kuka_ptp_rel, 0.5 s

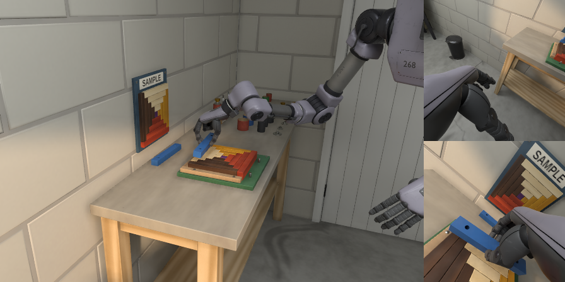R joints 0 29 104 -6 -75 52, 478 -500 940, 9 -10 -99, 70 -70 14, 23, tips 15 28 124, 22 66 126, 5 66 125, -12 42 56, -28 40 51. L joints -34 12 135 -144 70 -153, 237 68 930, -19 -63 -75, -96 -5 29, 96, tips 15 12 123, 26 -105 124, 5 -106 125, -16 -106 122, -40 -102 103. Torso joints 760. Base. Camera 1007 536 1387, -44 -82 -36, -89 46 2

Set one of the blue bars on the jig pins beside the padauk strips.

R: PTP_REL {A1 -16.72, A2 -20.19, A3 15.89, A4 -27.19, A5 5.16, A6 0.43}
R: GRIP(8.5)
L: PTP_REL {A1 0.06, A2 -0.01, A3 -0.02, A4 0.00, A5 0.02, A6 0.00}
